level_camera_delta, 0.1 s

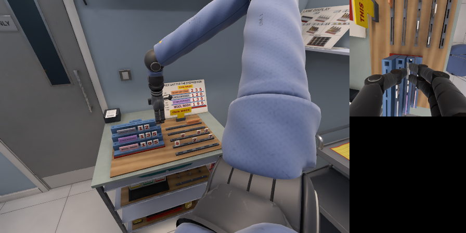R -98 466 666, -3 99 12, 31 12 -94, 0, tips 0 -12 175, 15 11 177, -15 11 177. Base. Head -51 33. Camera 1515, 0 55 83, 100 0 0

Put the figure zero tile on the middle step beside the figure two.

R466511511501499502499t500509496i500493497m500492498 B500500500
